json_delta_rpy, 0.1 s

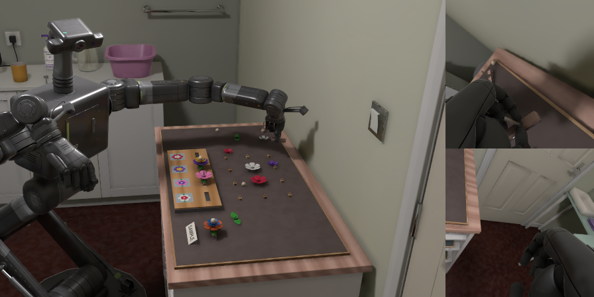R 400 -341 260, 0 0 -100, 100 0 0, 14, tips 17 27 106, 18 67 108, 6 43 74, -10 40 66, -21 39 60. L 565 559 73, -3 -2 -100, 29 -96 1, 2, tips 17 -34 106, 18 -57 108, 6 -44 63, -10 -41 57, -22 -41 51. Base. Camera 1199 -1127 893, -41 80 -43, 88 47 2

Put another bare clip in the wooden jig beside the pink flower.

{"right": {"position": {"x": -0.3, "y": 0.1, "z": 0.2}}, "left": {"position": {"x": -3.7, "y": -21.9, "z": 7.2}, "rotation": {"roll": -0.5, "pitch": 0.9, "yaw": -3.3}, "grip": 0.00}}
